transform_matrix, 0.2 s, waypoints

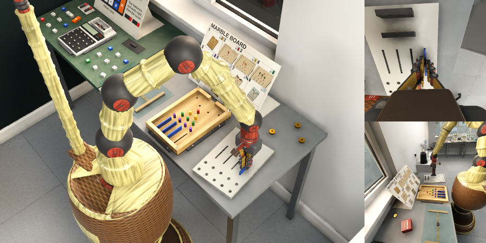R 427 -276 41, 0 0 -100, 5 -100 0, 4. Camera -386 -840 1499, 42 48 -77, 71 -70 -5
matrix: 0.999 0.053 0.003 0.427 0.053 -0.999 0.000 -0.276 0.003 0.000 -1.000 0.041; gripper: 0.004

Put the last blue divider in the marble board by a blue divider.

matrix: 0.999 0.053 0.005 0.427 0.053 -0.999 0.000 -0.275 0.005 0.000 -1.000 0.052; gripper: 0.000
